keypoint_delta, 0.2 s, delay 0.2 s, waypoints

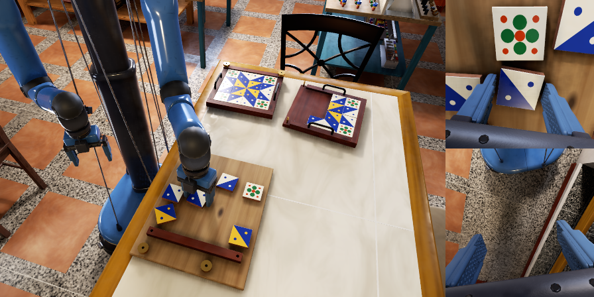R -418 771 649, 0 100 0, 98 0 21, 94. L -65 747 489, 0 100 0, 90 0 -44, 61. Base. Camera 1793, 0 74 67, 100 -1 0

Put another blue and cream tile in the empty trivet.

R500500501500500499500500499 L500500501485500507514500493 B499500500
